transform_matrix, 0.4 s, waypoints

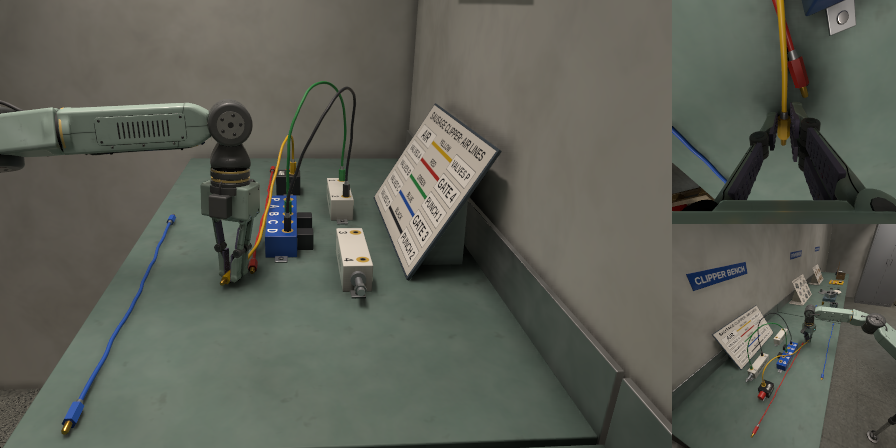R 830 -229 27, -3 -8 -100, 94 -35 0, 14. Base. Camera 934 -1074 452, 8 92 -38, 100 -8 2
matrix: 0.351 0.936 -0.031 0.830 0.932 -0.353 -0.083 -0.229 -0.089 0.001 -0.996 0.027; gripper: 0.014
base: 0.000 0.000 0.000

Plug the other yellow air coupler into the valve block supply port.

matrix: 0.352 0.936 -0.030 0.831 0.932 -0.353 -0.084 -0.229 -0.089 0.002 -0.996 0.071; gripper: 0.000
